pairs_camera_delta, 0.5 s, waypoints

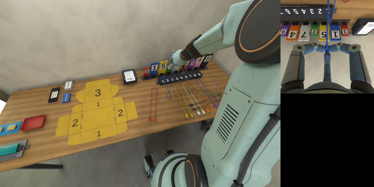R 214 -200 711, -14 1 99, -94 -32 -13, 12, tips 0 -14 132, 12 7 133, -11 7 131. Base. Camera 1509, 0 -58 -82

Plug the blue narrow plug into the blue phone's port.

position x=+0 y=+0 z=+0 grip=-2 thumb thumb_x=+0 thumb_y=+2 thumb_z=-1 index index_x=-1 index_y=-2 index_z=-1 middle middle_x=+0 middle_y=+0 middle_z=+0 | base forward=+28 left=+17 turn_left=+0.2
